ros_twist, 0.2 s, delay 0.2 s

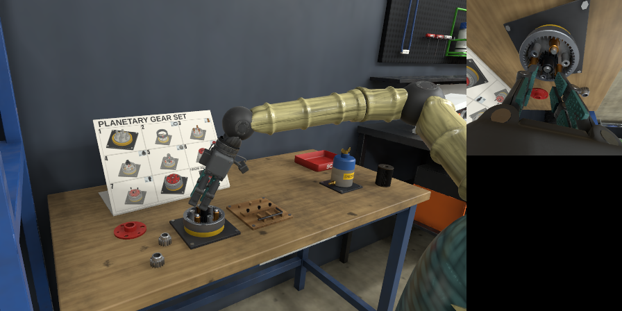R 749 -17 96, 23 36 -90, -83 56 1, 35. Base. Camera 66 376 473, 77 -56 -31, -58 -81 3

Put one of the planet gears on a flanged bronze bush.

twist: {linear: {x: 0.018, y: 0.124, z: 0.026}, angular: {x: -0.13, y: 0.68, z: -1.46}}
gripper: {position: 0.035}
cmd_vel: {linear: {x: 0.000, y: 0.000}, angular: {z: 0.00}}
